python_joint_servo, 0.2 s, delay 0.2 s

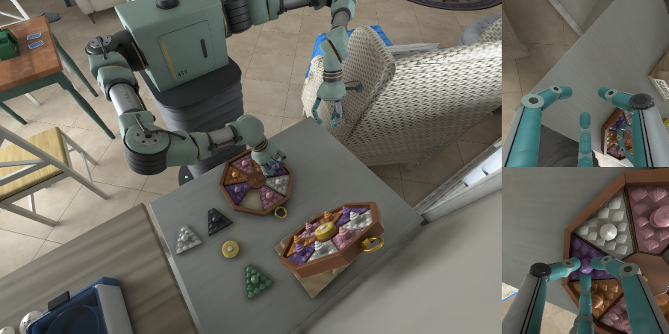R joints 88 8 -110 102 -127 62 20, 455 99 42, 17 33 -93, -39 -84 -36, 20, tips 0 -18 146, 16 9 146, -15 9 146. L joints 112 73 -122 125 -125 70 21, 455 348 134, 36 -10 -93, 90 -24 38, 46, tips 0 31 146, 27 -16 147, -27 -16 147. Torso joints 358. Base. Camera 792 -199 763, -45 26 -85, 55 83 -3
right.servo_j([1.542, 0.147, -1.924, 1.784, -2.221, 1.078, 0.357])
right.gripper.move(0.020)
right.move_thumb(0.000, -0.018, 0.146)
right.move_index(0.016, 0.009, 0.146)
right.move_middle(-0.015, 0.009, 0.146)
left.servo_j([1.955, 1.274, -2.128, 2.179, -2.184, 1.229, 0.370])
left.gripper.move(0.046)
left.move_thumb(0.000, 0.031, 0.146)
left.move_index(0.027, -0.016, 0.147)
left.move_middle(-0.027, -0.016, 0.147)
torso.move(0.358)
base.move(0.000, 0.000, 0.000)

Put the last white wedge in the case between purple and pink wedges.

right.servo_j([1.608, 0.237, -1.899, 1.892, -2.225, 1.138, 0.431])
right.gripper.move(0.045)
right.move_thumb(0.000, -0.030, 0.146)
right.move_index(0.026, 0.015, 0.146)
right.move_middle(-0.027, 0.015, 0.146)
left.servo_j([1.955, 1.273, -2.128, 2.180, -2.184, 1.230, 0.371])
left.move_index(0.026, -0.016, 0.147)
